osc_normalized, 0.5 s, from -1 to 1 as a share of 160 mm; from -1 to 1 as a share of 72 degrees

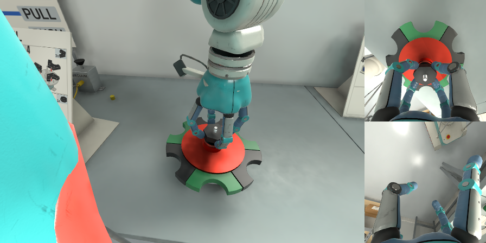R 281 -391 144, 1 0 -100, 94 33 1, 46, tips 0 -29 123, 93 0 111, 0 29 123, -96 0 109. L 322 193 114, 0 1 -100, 55 84 1, 39, tips 0 26 123, 26 0 123, 0 -27 123, -26 0 123. Base. Head 50 42. Camera 130 64 340, 48 57 -66, 76 -64 0

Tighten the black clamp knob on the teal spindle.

[0.000, 0.000, 0.000, 0.000, 0.000, 0.000, 0.28, 0.000, 0.000, 0.000, 0.000, 0.000, 0.000, 0.000, 0.000, 0.000, 0.000, 0.000, 0.000, 0.000, 0.001, 0.001, -0.002, 0.004, -0.779, 0.64, 0.000, -0.026, -0.006, -0.040, 0.000, -0.009, 0.000, 0.039, -0.015, 0.036, 0.000, -0.014, 0.000, 0.000, 0.000, 0.000, 0.000]
